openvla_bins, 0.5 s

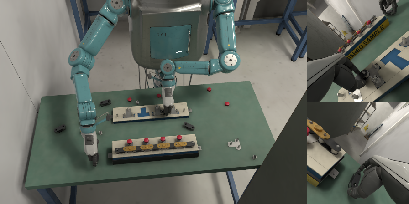R -252 240 1278, 0 63 78, 4 78 -63, 34, tips 15 14 124, 15 81 125, 7 44 63. L 62 45 1425, 0 65 76, -12 -75 65, 7, tips 16 -31 124, 16 -60 126, 7 -45 63. Base. Camera 1170, -1 -63 -78

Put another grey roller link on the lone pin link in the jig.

145 79 125 129 87 76 51 128 128 128 128 128 128 128 128 128 131 124 121 128 128 128 81 128 143 128 128 113 128 128 129 134 128 128 128
